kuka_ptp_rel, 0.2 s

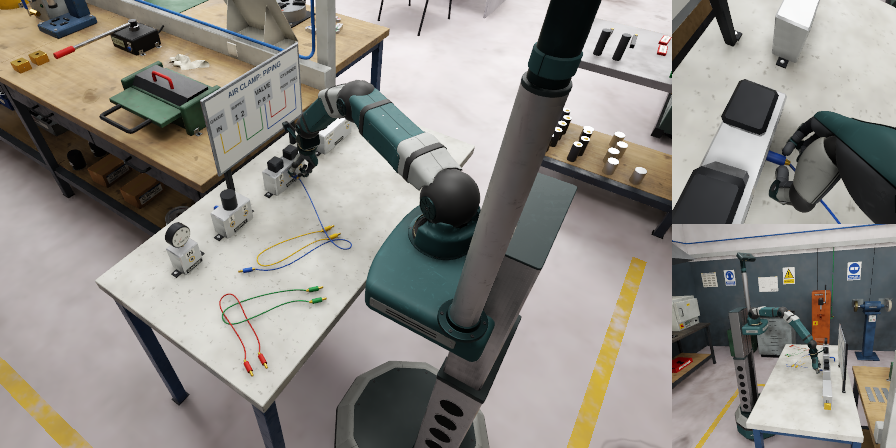R joints 27 78 58 34 87, 670 -270 49, 36 49 -79, -23 -78 -59, 9, tips 14 31 106, 18 64 109, 6 46 62. Torso joints 840. Base. Camera -120 683 1105, 38 -58 -72, -84 -55 0

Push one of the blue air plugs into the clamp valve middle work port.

PTP_REL {A1 -1.65, A2 -8.42, A3 15.75, A4 -10.30, A5 -3.39}
GRIP(17.0)
SET_thumb({thumb_x 2.3, thumb_y -1.4, thumb_z 0.3})
SET_index({index_x -0.2, index_y 4.5, index_z 0.3})
SET_middle({middle_x 0.0, middle_y -0.2, middle_z 3.9})
